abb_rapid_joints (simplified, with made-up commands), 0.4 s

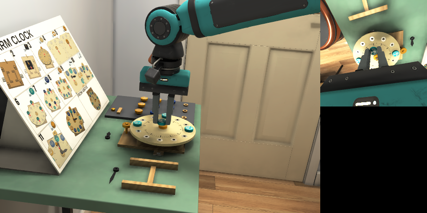R joints 25 2 108 0 70 70, 603 -253 83, 0 -1 -100, 100 -9 1, 20. Camera 602 520 439, 1 -92 -39, -100 -4 6
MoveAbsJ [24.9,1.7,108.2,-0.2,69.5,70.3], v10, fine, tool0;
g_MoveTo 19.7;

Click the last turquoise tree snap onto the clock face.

MoveAbsJ [23.2,1.9,110.4,0.2,67.5,72.0], v80, fine, tool0;
g_MoveTo 0.0;
